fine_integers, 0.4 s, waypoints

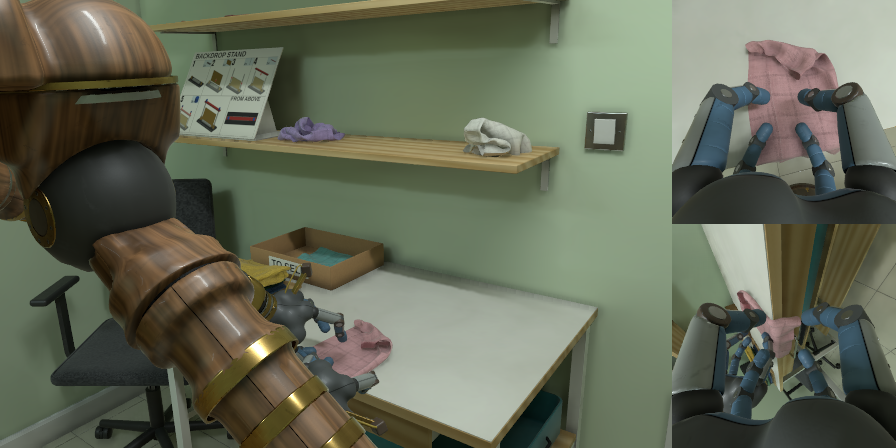R 521 -157 22, 80 30 -52, -56 68 -47, 75, tips 0 -47 179, 47 0 179, 0 47 179, -47 0 179. L 654 -21 38, 72 -18 -67, 29 -80 53, 60, tips 0 40 179, 40 0 179, 0 -40 179, -40 0 179. Base. Camera -189 -724 617, 76 59 -28, 61 -79 -4
52096,-15717,2215,-9667,18880,-1354,7507,0,-4731,17900,4695,-6,17913,-3,4736,17907,-4725,9,17924,65390,-2064,3764,24582,6796,9891,6046,0,4021,17922,4020,6,17902,-9,-3986,17873,-3969,19,17882,0,0,0

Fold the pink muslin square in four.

52094,-15725,2214,-9666,18880,-1353,7507,0,-4742,17898,4686,-6,17905,-3,4683,17899,-4774,9,17917,65572,-1542,4592,24445,8349,10291,6566,0,4366,17925,4366,6,17905,-9,-4349,17876,-4338,20,17886,-21,-21,-4
